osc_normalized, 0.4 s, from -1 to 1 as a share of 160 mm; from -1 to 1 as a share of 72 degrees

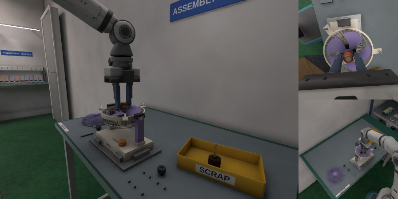R 467 -253 164, -1 0 -100, 96 -28 -1, 32. Base. Camera 98 -593 275, 83 53 -19, 54 -84 1

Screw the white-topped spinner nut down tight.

[0.001, 0.001, -0.002, 0.000, 0.000, 0.654, 0.70, 0.000, 0.000, 0.000]
